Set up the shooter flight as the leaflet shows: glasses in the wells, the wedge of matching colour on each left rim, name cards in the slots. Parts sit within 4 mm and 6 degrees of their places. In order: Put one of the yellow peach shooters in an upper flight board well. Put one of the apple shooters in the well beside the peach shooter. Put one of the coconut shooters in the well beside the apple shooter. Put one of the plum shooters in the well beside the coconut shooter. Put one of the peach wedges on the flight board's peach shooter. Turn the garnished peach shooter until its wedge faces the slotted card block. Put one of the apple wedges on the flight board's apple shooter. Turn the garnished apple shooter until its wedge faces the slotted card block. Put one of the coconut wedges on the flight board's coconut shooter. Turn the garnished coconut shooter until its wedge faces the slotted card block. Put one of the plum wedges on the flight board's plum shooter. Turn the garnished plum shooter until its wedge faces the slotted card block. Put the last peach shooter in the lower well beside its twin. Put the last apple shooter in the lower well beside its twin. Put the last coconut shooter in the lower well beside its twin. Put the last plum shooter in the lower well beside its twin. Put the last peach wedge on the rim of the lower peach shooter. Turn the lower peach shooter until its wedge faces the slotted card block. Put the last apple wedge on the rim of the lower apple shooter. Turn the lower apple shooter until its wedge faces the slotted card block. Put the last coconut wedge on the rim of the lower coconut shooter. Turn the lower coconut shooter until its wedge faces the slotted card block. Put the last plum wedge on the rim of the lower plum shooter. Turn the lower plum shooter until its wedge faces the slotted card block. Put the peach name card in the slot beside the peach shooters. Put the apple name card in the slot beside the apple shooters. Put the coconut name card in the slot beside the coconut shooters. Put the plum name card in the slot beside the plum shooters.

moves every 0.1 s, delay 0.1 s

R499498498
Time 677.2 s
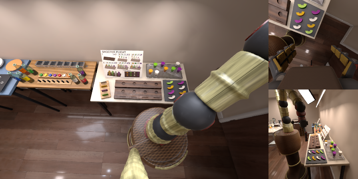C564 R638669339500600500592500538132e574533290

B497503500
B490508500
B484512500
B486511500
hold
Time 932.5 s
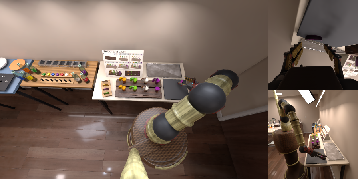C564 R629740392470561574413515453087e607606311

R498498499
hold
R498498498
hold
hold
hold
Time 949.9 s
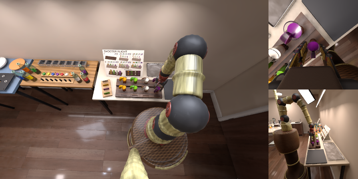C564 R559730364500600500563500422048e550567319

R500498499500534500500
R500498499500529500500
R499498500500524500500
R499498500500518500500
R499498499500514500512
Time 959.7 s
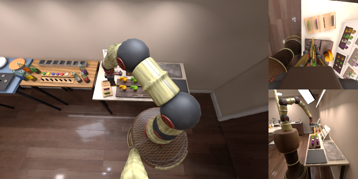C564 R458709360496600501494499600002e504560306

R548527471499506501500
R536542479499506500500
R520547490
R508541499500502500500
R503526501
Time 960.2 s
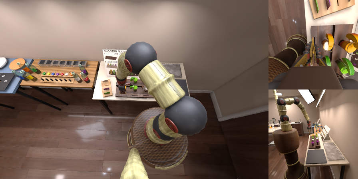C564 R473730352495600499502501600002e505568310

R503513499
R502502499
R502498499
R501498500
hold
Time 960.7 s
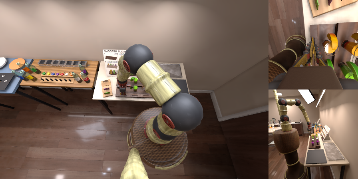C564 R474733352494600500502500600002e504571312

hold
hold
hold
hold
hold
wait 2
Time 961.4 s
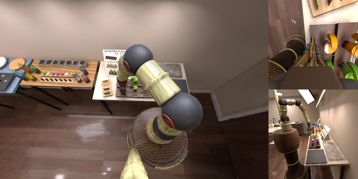C564 R474734352494600500502500600002e505571312

R502499500
R504500501
R505502502500500499500
R505503502
R504503500
R503502499
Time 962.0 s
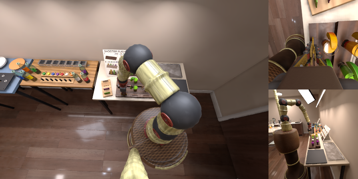C564 R475735352496600500502500600002e504572313

R502502499
R502502499
R501503500500500499500
R501503500
R500504500500500498500
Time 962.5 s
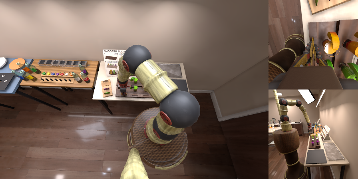C564 R475738353497600500502500600002e503574314

R500504499500500497500
R500503499
R501502499500500499500
R502501499500500499500
R502498499500500500500
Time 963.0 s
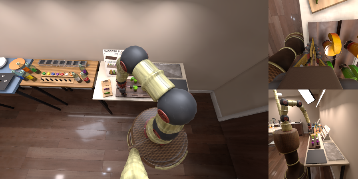C564 R475739353500600500502500600002e501576315

hold
hold
hold
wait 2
R501498499500500500510
R501498499500500500506
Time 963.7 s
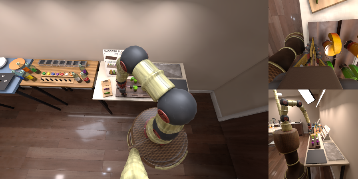C564 R475739352500600500502500600002e501576315

hold
hold
hold
hold
hold
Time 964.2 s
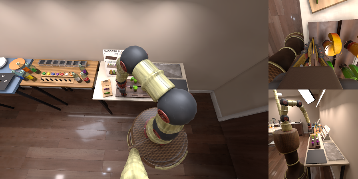C564 R475739352500600500502500600012e501576315

hold
R501485498
R499470497500499500510
R490458498500496500500
R479455499500494500500
R461462504500492500500
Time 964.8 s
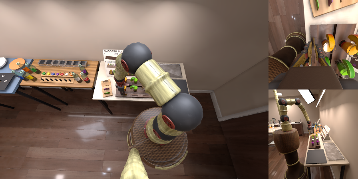C564 R470724352500600500497500600012e503565308

R447476506500490500500
R439491508499490500500
R440503509499490500500
R446512508500491501500
R455518506500493502500
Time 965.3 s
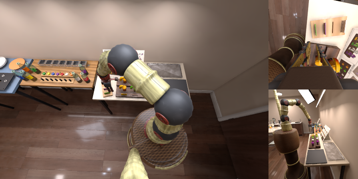C564 R440721356501600500480500598022e489571309

R473521503500496502500
R489521500501498502500
R498515499501499502500
R501508499
R502503500
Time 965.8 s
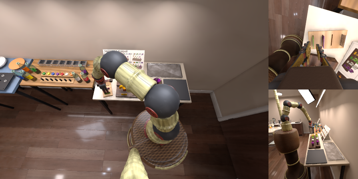C564 R432730357500600500475500597022e482579312

hold
R501499500500500500500
hold
R501500499
R500506499
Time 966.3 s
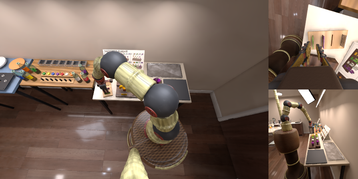C564 R432731357500600500475500597022e482580313

R499513499
R500515500
R501514500
R501510499
R502506499500499500478
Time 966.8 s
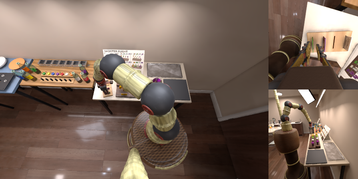C564 R432740357500600500475500597022e479586314

R501502499
R501501499
hold
hold
hold
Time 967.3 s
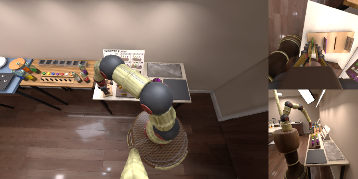C564 R431741357500600500475500597004e478587315

hold
hold
hold
hold
hold
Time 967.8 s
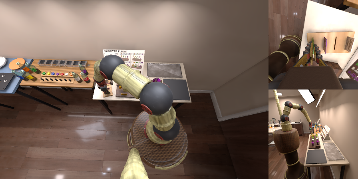C564 R431741357500600500475500597002e478587315

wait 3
R503486499
R507473499500501501500
R522468497500503501500
R540471495500504500500
R553477494500505501500
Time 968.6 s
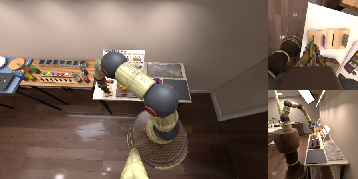C564 R438731356499600500477500597002e487575312

R559482494499507501500e534478495
R563487493499507500500e535483495
R563490493500507500500
R563493493500508500500
R563496493499508500500
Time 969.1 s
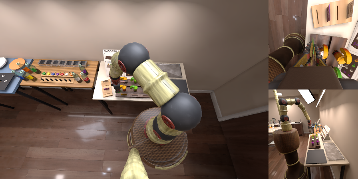C564 R469723353496600500490499599002e507564308

R563498494499507500500
R562501494500506500500
R552506496500505500500
R539511497500503499500
R521517500
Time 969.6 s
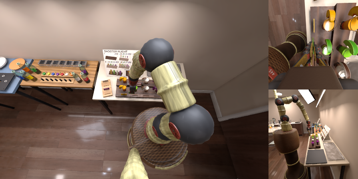C564 R499725351493600500501500600002e521562308

R507521503
R501517503
R500510501
R501503499
hold
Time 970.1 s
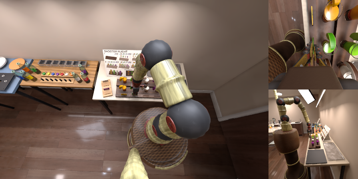C564 R503733351495600500502500600002e520568313

hold
hold
R501499501500501500500
hold
hold
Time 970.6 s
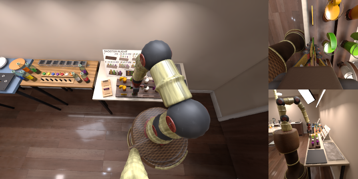C564 R502733351495600500502500600002e520568313

hold
hold
hold
hold
R501500499
R501502499
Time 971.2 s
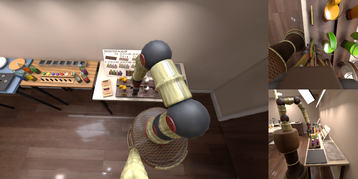C564 R502734351495600500502500600002e520568313

R502504499
R503504500
R503503500
R503503499
R503503499
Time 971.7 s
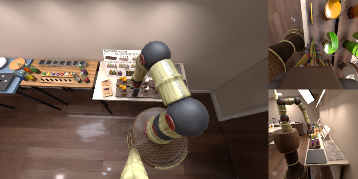C564 R503736351495600500502500600002e520570315

R502502499
R501503499500499499500
R500504499500499498500
R500504499500500498500
R500503499500500498500
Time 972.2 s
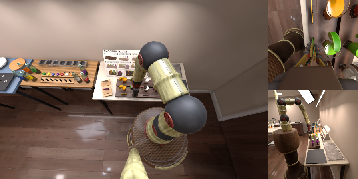C564 R503739351497600500502500600002e518572317

R500502499500500498500
R500502499500500498500
R501502499
R501499499
hold
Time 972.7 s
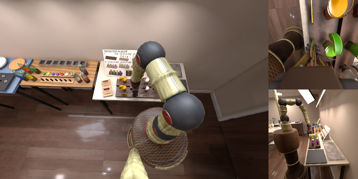C564 R503740352500600500502500600002e516573318

hold
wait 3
R501499499500500500510
R501499499500500500506
hold
hold
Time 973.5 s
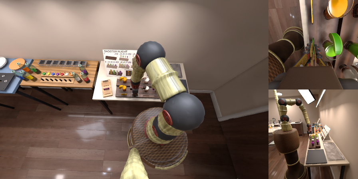C564 R503740351500600500502500600002e516573318

hold
R501498500
hold
hold
hold
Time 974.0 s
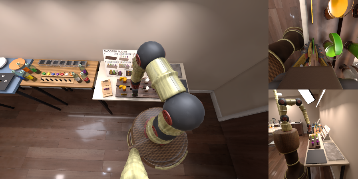C564 R503740351500600500502500600012e516573318

hold
R501484498
R500467497500500500510
R495451500500498500500
R489443504499497500500
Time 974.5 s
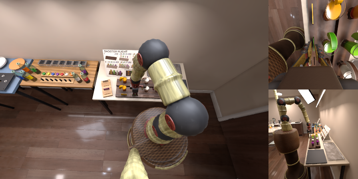C564 R502728351500600500501500600012e518563310

R477444512499496500500
R465452519499496500500
R454465525499496500500
R446478529499495500500
R443490530499495500500
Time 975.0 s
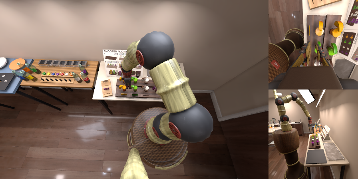C564 R481706362501600500493500600022e513554306

R443498530500495501500
R445505529500495501500
R446509528500495502500
R446514528501495502500
R446517529501495501500
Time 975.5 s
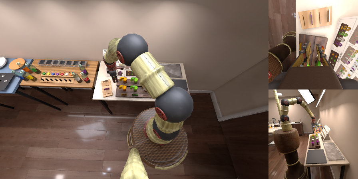C564 R451710378501600499483501599022e496567318

R447521528501495501500
R449524527501496502500
R455527524501497502500
R463526520501497502500
R478524512
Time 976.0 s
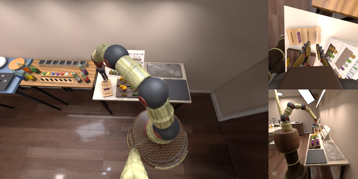C564 R425724391501600499476502597022e480589329

R491521505
R499515501
R501509499
R501503500
R501500500
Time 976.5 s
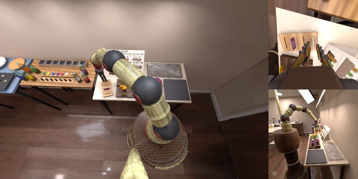C564 R422732393500600499476501597022e477596331

hold
R502499499500499500500
hold
hold
R503503499
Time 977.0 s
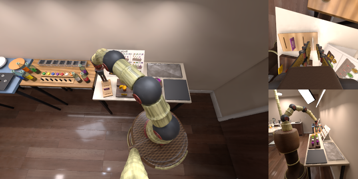C564 R422732393500600499475501597022e477596331

R504510499501499500500
R503514499
R501513499
R500509499
R501506499500500501478
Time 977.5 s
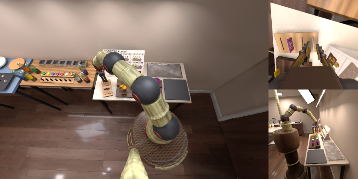C564 R423739393500600500474500597022e476601332

R502502499
R502500499
hold
hold
hold
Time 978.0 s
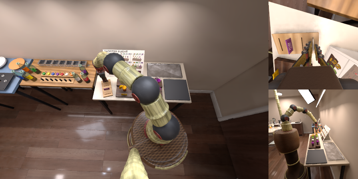C564 R423741393500600500474500597003e476602332

hold
hold
hold
hold
hold
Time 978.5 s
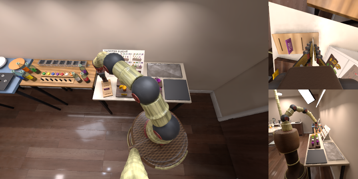C564 R423741393500600500474500597002e476602332

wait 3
R503483499
R506466498500501500500
R519453493500502500500
R534451485499503500500e522460487
R547456481499503500500e529461484
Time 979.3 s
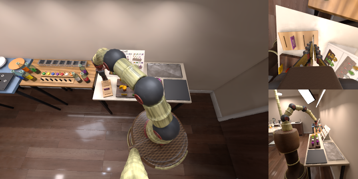C564 R429726390499600501476499597002e484585326

R554465479499503500500
R558474477499504500500
R559479476499504500500
R561483475498504499500
R562486475498505499500
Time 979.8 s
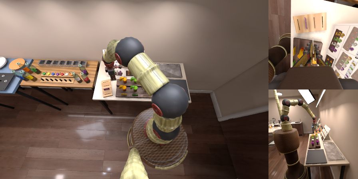C564 R457711379497600501483499598002e503565316

R563489474499505500500
R564492474499505500500
R564496474499505500500
R563499474499504499500
R563503475499504499500
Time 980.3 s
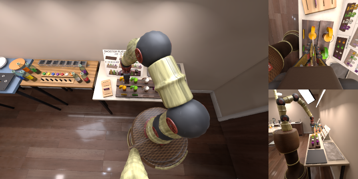C564 R490707366495600500492499600002e521554306

R563507475499504499500
R562512475500504500500
R560518476500504500500
R554530479500504499500
R544539484500503498500
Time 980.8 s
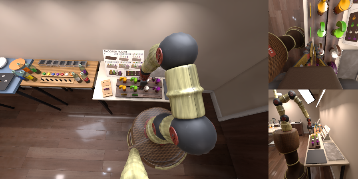C564 R521714353493600500499500600002e534555304

R526542491500502498500
R511538498500501499500
R503527501
R501514500
R501504498
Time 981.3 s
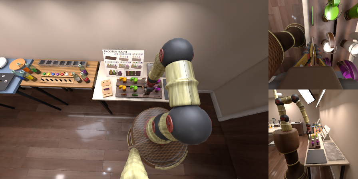C564 R531733350494600499502501600002e537567313

hold
hold
R500499500
hold
hold
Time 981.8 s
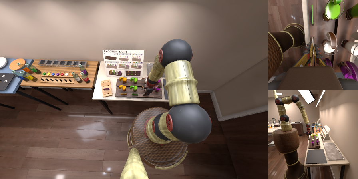C564 R531734351494600500502500600002e536567314

R500499499
R500499499
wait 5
R500499499
hold
R501500499
R502502499
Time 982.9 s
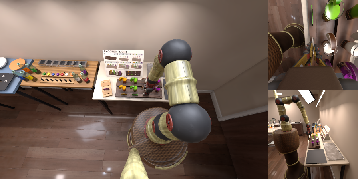C564 R531734351494600500502500600002e536567314

R502503499
R502503499
R502503499501500499500
R502503499
R501503499
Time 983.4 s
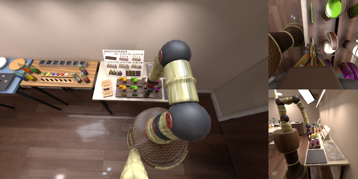C564 R532736350495600500502500600002e536569315

R501503499
R500503499500500499500
R500503499500500497500
R499504499500500497500
R498504500500500498500
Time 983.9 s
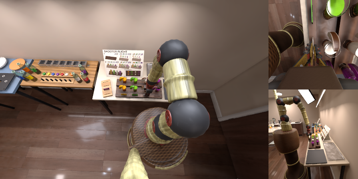C564 R532739351498600500502500600002e535571319

R499503499500500498500
R501498499500500500500
hold
R500499499
R500499499
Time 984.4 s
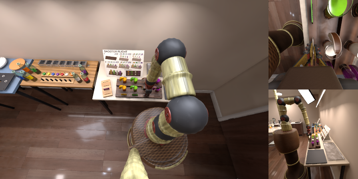C564 R532740351499600500502500600002e534571320

hold
hold
R500499499500500500510
R500499499500500499506
hold
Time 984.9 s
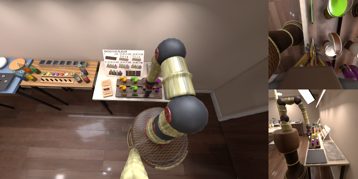C564 R531740351500600500502500600002e534571320

hold
hold
hold
hold
hold
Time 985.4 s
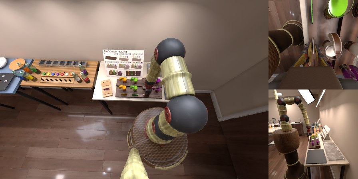C564 R531740350500600500502500600012e534571320

hold
hold
R501498499
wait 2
R500484497
R497469496500500500510
R484460499501499500500
R468459502500497500500
